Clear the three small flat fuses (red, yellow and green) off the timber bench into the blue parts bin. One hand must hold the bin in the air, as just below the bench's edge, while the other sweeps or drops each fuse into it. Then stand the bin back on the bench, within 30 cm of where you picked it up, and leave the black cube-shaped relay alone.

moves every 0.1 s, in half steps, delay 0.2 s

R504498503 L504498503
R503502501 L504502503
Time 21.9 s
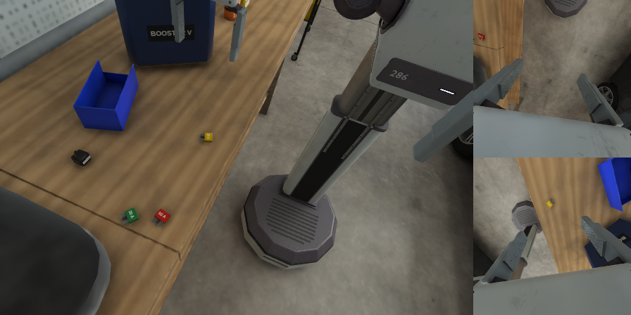C554 R494572364500600500407500537104e512485423 L571550287500600500593500463104e633471323

R503514501e498516497 L504514503e495518498
R503528501e498532497 L503530501e495534498
R504542503e498544497 L503542501e495546498
R503550501e494548497 L503550501e495548496
R504552503e494550497 L504552503e497548495
R504544503e496546497 L504546503e496546497
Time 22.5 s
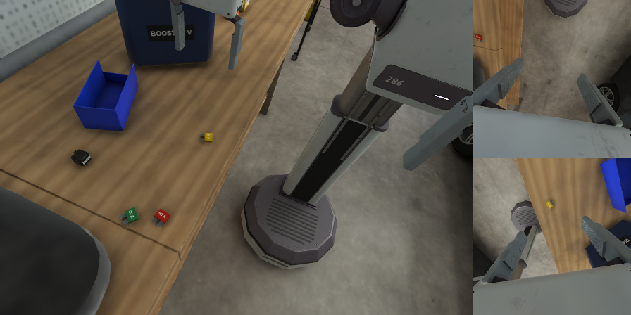C554 R494578364500600500407500537104e511491423 L571556287500600500593500463104e632477322

R504540503e498544497 L504540503e496546500
R504540503e498544497 L505542502e496546500
R503540501e498544497 L504540503e496546500
R503542501e498544497 L503542501e495546498
R503540501e498542497 L503540501e495546498
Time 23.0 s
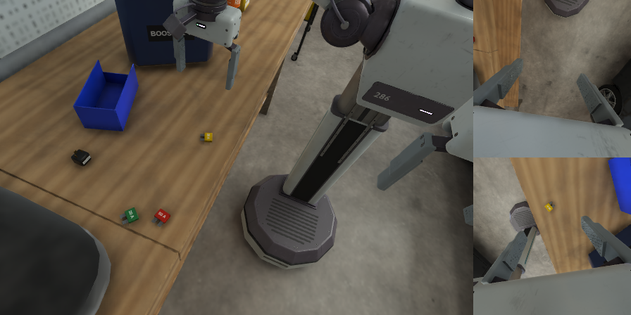C554 R494590365500600500407500537104e511503423 L571568287500600500593500463104e633488322

R503540501e498542497 L503540501e495546498
R503536501e501542497 L504538503e496544500
R505530502e505538497 L504530503e496544505
R505514502e505524497 L504516503e496530505
hold
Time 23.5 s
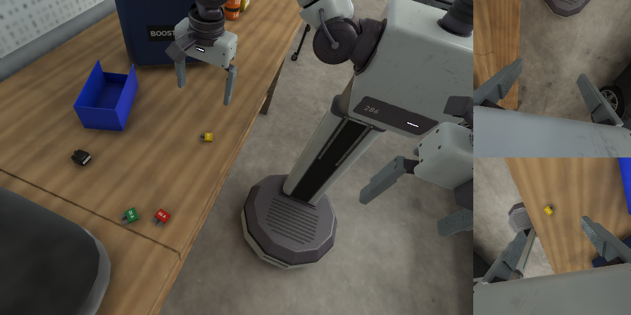C554 R494601364500600500407500537104e511514423 L571579287500600500593500463104e633499322

L504498500
hold
hold
hold
R488502511500498500460 L495504516504494500460
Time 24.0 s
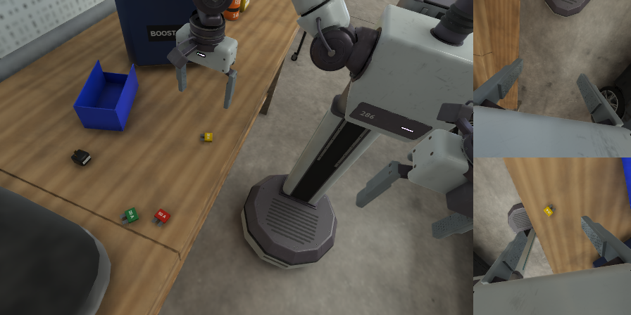C554 R494603364500600500407500537104e512516423 L571581287500600500593500463104e633503323

R472502523500496500460 L486510533508488498460
R452504534500492500460 L477514545513482495460
R438506541498490501460 L473516550518478495460
R424508552501486502460 L468520557525472495460
R413510558501482502460 L468520561528468496460
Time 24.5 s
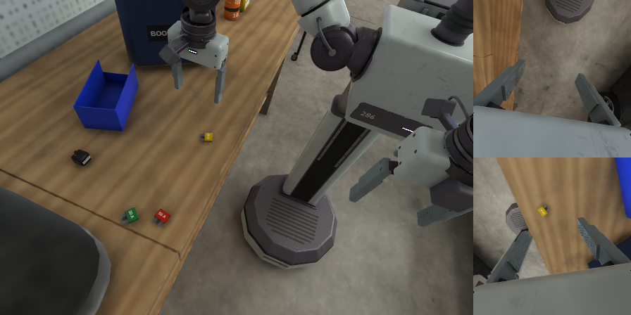C554 R489603368501600500406501534085e511518425 L568583292502600506595500470091e630505321

R403510564501480502500 L467520564530464497462
R397510569499478503500 L464518566534460499500
R399510570501476502500e483506478 L461518565535460501500
R404510565501478502500e479506466 L460518564534460504500
R413512558501482502500 L461516561533462507500
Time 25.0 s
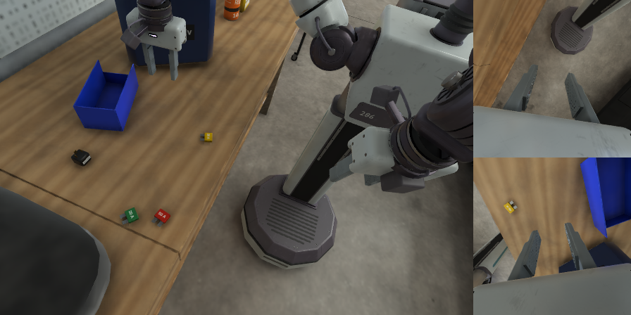C554 R468606381501600500402501521045e508521426 L560588306502596527600500495051e626513311

R424516552501484502500 L460516559533460509500
R438524541502488503500 L458516560532460512500
R452532534499490503500 L455516559531460515500
R472538520499494503500 L454514558529462516500
R488536511 L455514555528464517500
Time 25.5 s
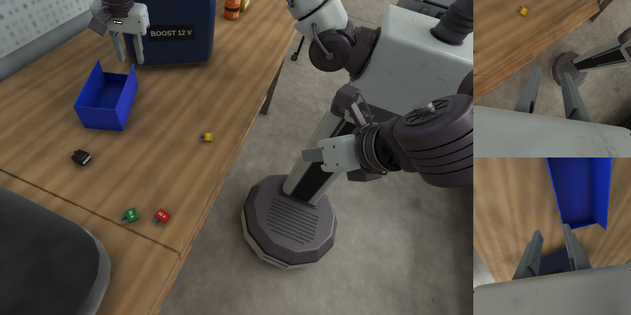C554 R445610397501600500400501504036e502525419 L548593322484584552595500531036e630530291

R497522504 L456516552523468517500
L460518548520470516500
L463518544516474516500
L465520540512480514500
L469520535508488509500
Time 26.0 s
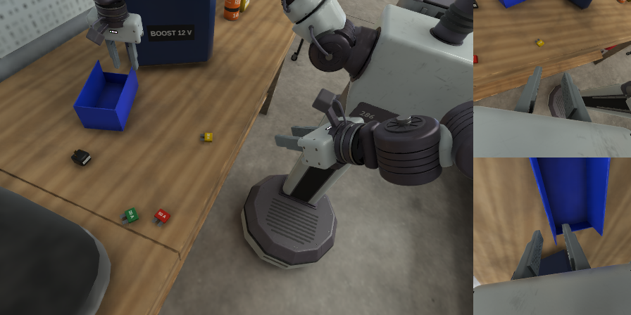C554 R439618400500600500400500501036e499530419 L536597335456566560581500559036e632551279

L477520529
L488512516501498502500
L498504505
hold
hold
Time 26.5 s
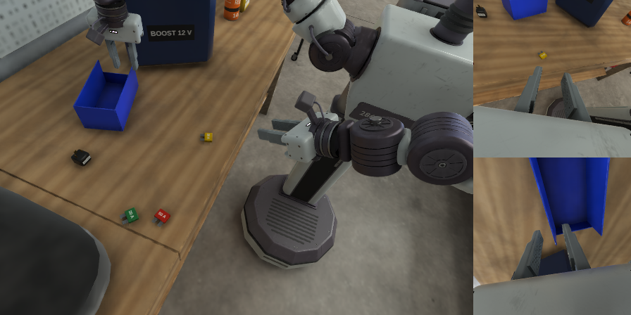C554 R439618400500600500400500501036e499530419 L528602344443557559572500569036e628560278

L504500503
hold
hold
R505498504 L503498501
R506496503
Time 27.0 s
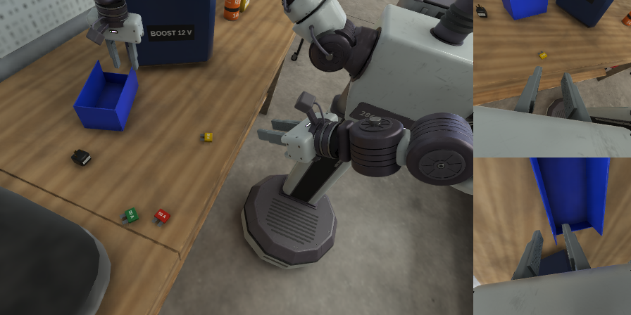C554 R439618400500600500400500501036e499530419 L528602344443557559572500569036e628560278

hold
hold
hold
R503512501500498500500
R504528500
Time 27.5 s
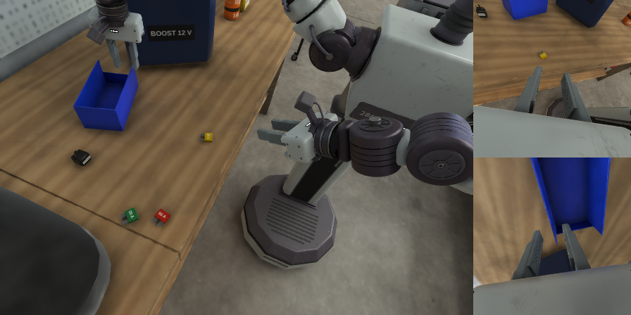C554 R439618400500600500400500501036e499530419 L528602344443557559572500569036e628560278

R505542502
R505548502
R504548500
R506542499
R504534500
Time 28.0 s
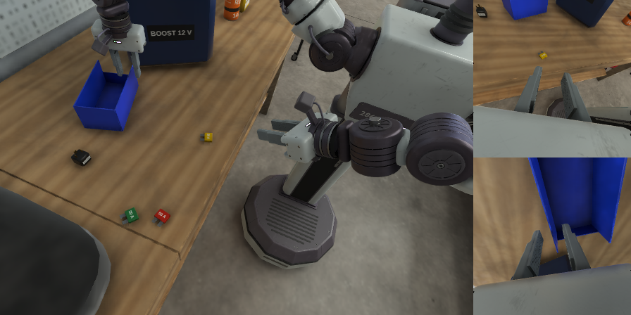C554 R440626400500600500400500500036e497534421 L528602344443557559572500569036e628560278

R504524500
R503512501
hold
R504498503
hold
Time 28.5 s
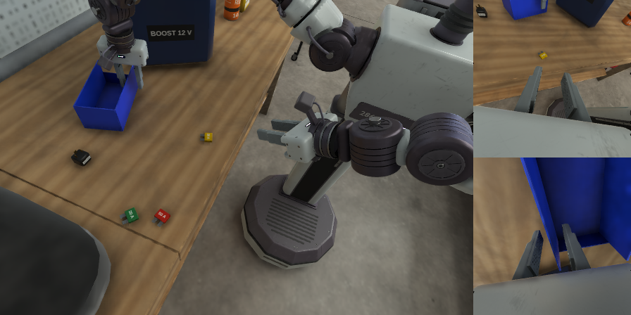C554 R440634400500600500400500500036e495539423 L528602344443557559572500569036e628560278

hold
hold
R503498501500500500464
hold
hold
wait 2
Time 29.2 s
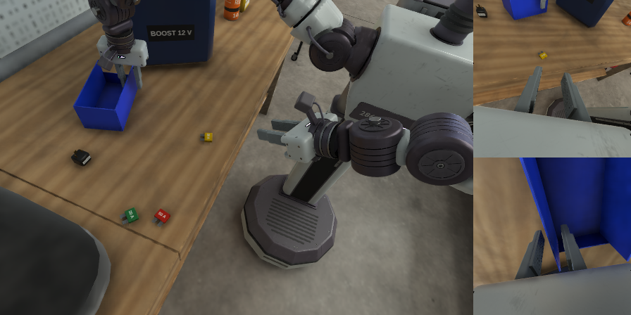C554 R440634400500600500400500500027e495539423 L528602344443557559572500569036e628560278

hold
hold
hold
hold
hold
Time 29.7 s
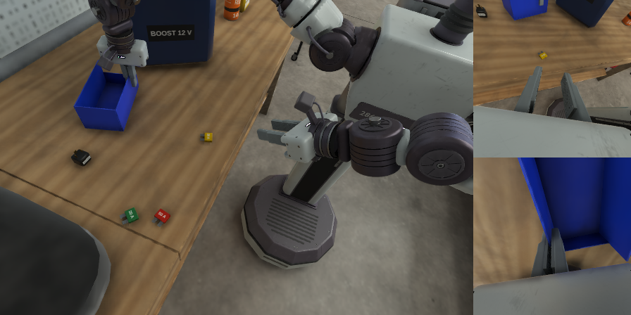C554 R440634400500600500400500500002e495539423 L528602344443557559572500569036e628560278

R504496503
R504480503
R507462501
R519448494500496500500
R538446486500490500500
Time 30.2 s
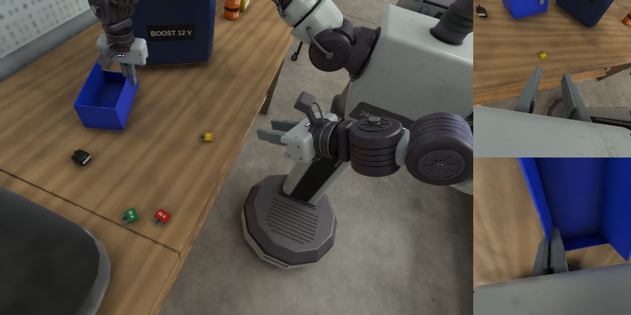C554 R440632400500600500400500500002e495538423 L528602344443557559572500569036e628560278

R565462473500480500500
R590484464500472500500e531470526
R605496458500464500500e529476527
R606500457499460498500e525480520
R605500455499458498500
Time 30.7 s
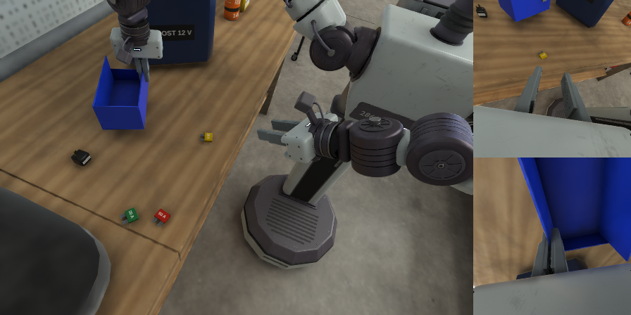C554 R454624394499600501401500484002e502529426 L528602344443557559572500569036e628560278

R605500455499458498500
R603500454497460499500
R600500458497462499500
R590500461499466498500
R583500465499472498500
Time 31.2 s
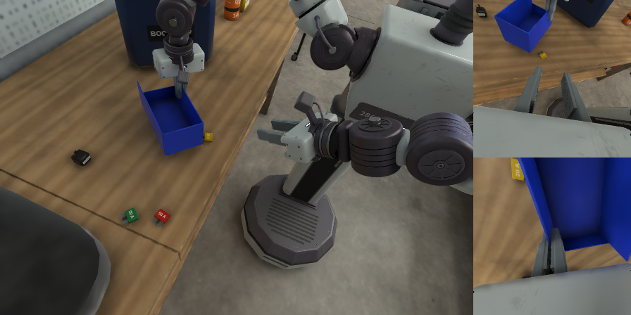C554 R480624382499600500413499450002e508525430 L528602344443557559572500569036e628560278

R572500469499478498500
R560500476499482498500
R547498481499488498500
R535498485499492498500
R520498491
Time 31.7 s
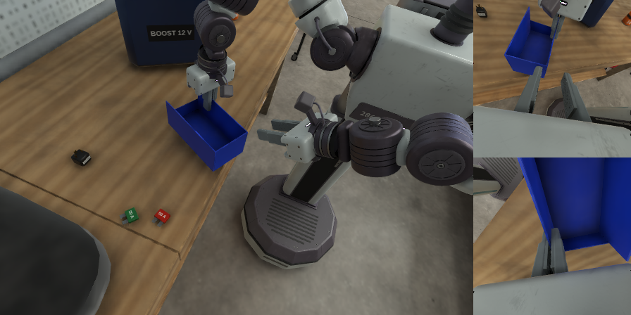C554 R498625374500600500426500432002e508523428 L528602344443557559572500569036e628560278

hold
hold
hold
L494508510
L484518520
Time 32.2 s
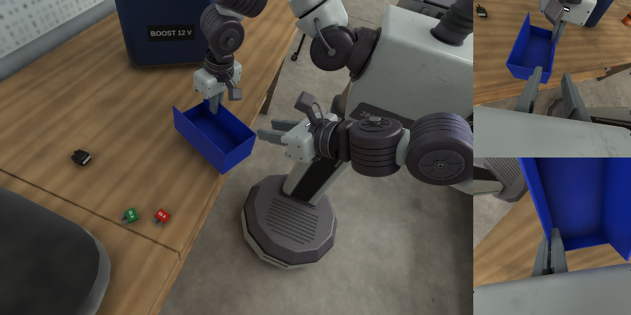C554 R501625372501600500428500431002e507522426 L528602344443557559572500569036e628560278

L471530534
L464536543
L461540545500500500500
L463538544
L467534539
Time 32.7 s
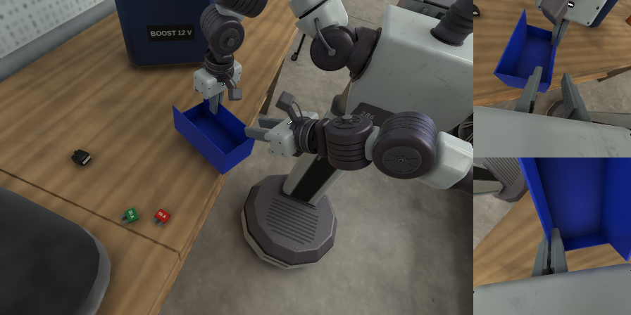C554 R501625372501600500428500431002e507522426 L521609351443557559572500569036e621564282

L471530534
L478524526
L484516520
L492508511
hold
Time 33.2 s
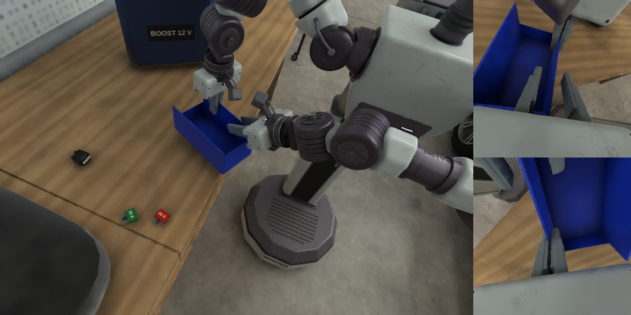C554 R501625372501600500428500431002e507522426 L513618360444557559572500569036e610570289

hold
hold
hold
L504498503
L506496503
hold
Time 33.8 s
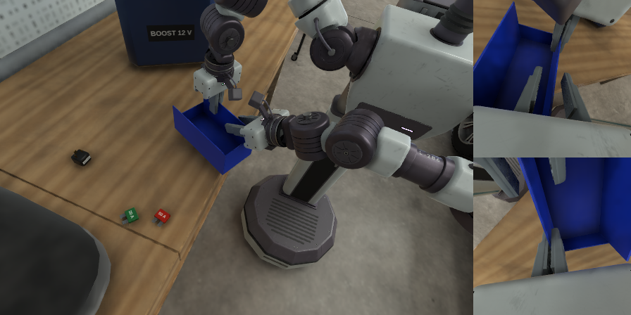C554 R501625372501600500428500431002e507522426 L512618361443557559572500569036e609571290

hold
hold
L503498501500500500464
hold
hold
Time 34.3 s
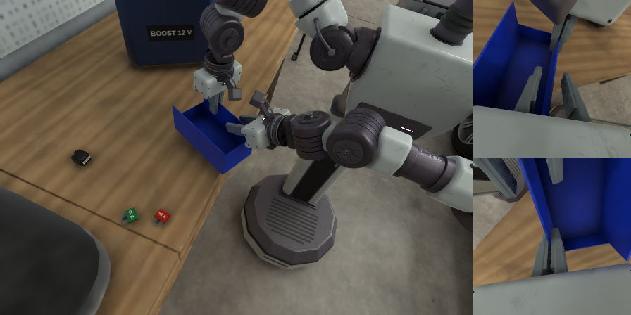C554 R501625372501600500428500431002e507522426 L512618361443557559572500569036e609571289

hold
hold
hold
hold
hold
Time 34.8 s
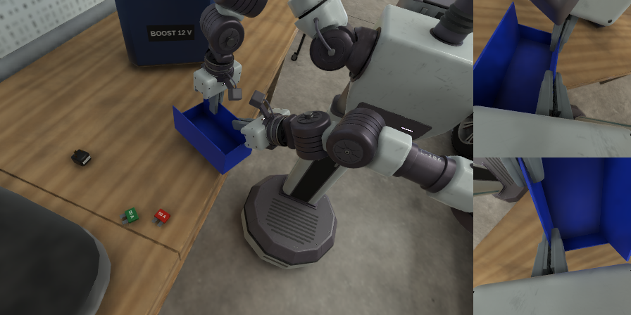C554 R501625372501600500428500431002e507522426 L512618361443557559572500569003e609571289

hold
hold
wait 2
R503498501500500500540
hold
hold
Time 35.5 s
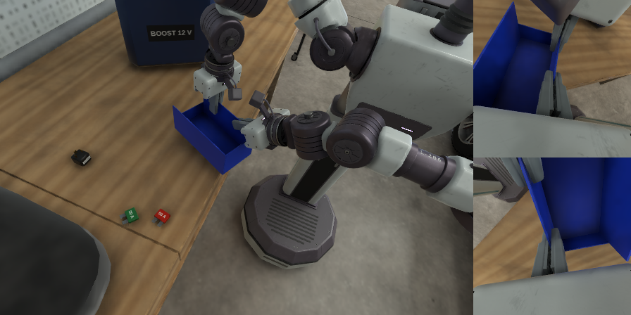C554 R501625372500600500428500431002e507522426 L512618361443557559572500569002e609571289

hold
hold
hold
hold
hold
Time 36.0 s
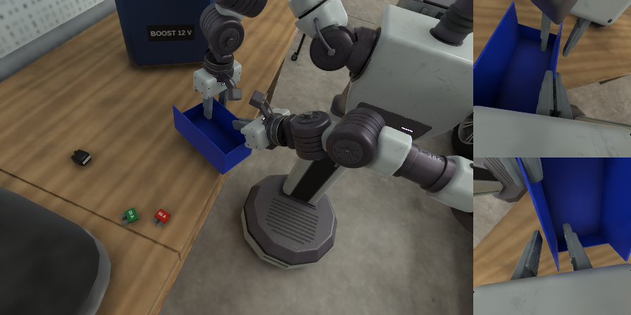C554 R501625372501600500428500431039e507522426 L512618361444557559572500569002e609571290

R504486503
R504466503
R503440501
R503420501e530480520
R493414483498510501500e508496507
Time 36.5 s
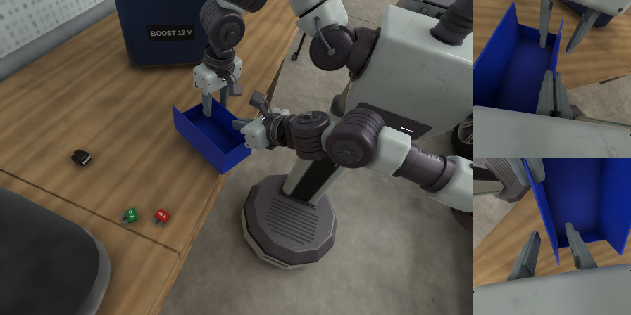C554 R501622372501600500428500431046e509521427 L512618361444557559572500569002e609570290

R475422452497526499500e492494473
R456446421496540497500 L508500493
R442474397495548496500 L520500478500502500500
R439494387495554496500 L536498462500506500500
R441500391494556497500 L550496449500510500500
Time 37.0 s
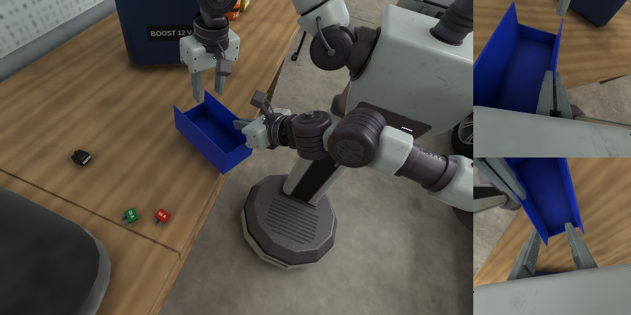C554 R495603361501600497416500446046e512516423 L513618360444558559572500569002e609571289

R443498399493556499500 L564496439500514500500
R444498403491556500500 L575498426500518500500
R443498406491556500500 L585498418500522500500
R443500406492556502500 L586498413500524500500
R442502404490556503500 L587502410500524500500
